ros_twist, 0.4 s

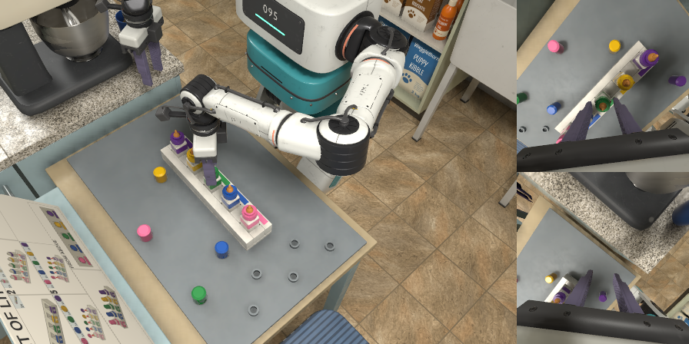R 360 -218 177, 0 0 -100, -87 -50 0, 48. L 411 91 115, -1 0 -100, -62 -78 0, 50. Base. Camera 745 640 1019, -38 -43 -82, -76 66 1

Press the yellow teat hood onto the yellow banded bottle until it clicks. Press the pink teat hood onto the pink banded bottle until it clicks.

right_twist: {linear: {x: 0.057, y: 0.079, z: -0.007}, angular: {x: 0.00, y: 0.00, z: 0.30}}
right_gripper: {position: 0.048}
left_twist: {linear: {x: 0.085, y: -0.004, z: 0.120}, angular: {x: 0.00, y: -0.01, z: 0.39}}
left_gripper: {position: 0.050}
cmd_vel: {linear: {x: 0.000, y: 0.000}, angular: {z: 0.000}}
